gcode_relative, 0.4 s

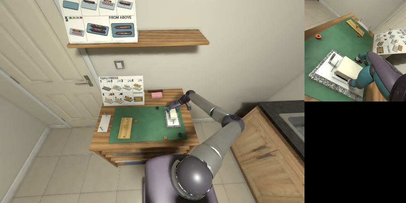R 570 -64 93, 0 0 -100, 0 100 0, 52, tips 15 12 125, 24 79 126, 6 79 125, -10 42 56, -22 41 51. Base. Camera 20 148 929, 63 -3 -77, -5 -100 0

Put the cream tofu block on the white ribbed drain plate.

G91 G1 X-1.2 Y1.9 Z-15.7 A-0.4 B0.6 C0.0 S36.7
